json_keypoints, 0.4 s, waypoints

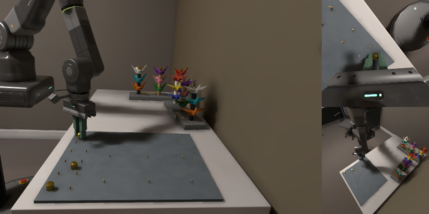R 394 -277 29, 0 0 -100, -81 59 0, 17. Base. Camera 598 -1026 381, 9 95 -31, 99 -7 7
{"arm": {"points": [394.3, -277.7, 149.3, 408.6, -288.2, 29.2, 379.1, -266.7, 29.4]}, "base": [0.0, 0.0, 0.000]}

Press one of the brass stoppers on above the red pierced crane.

{"arm": {"points": [421.0, -248.3, 202.8, 428.7, -254.1, 82.8, 412.5, -242.3, 82.9]}, "base": [-0.1, -0.2, 0.000]}
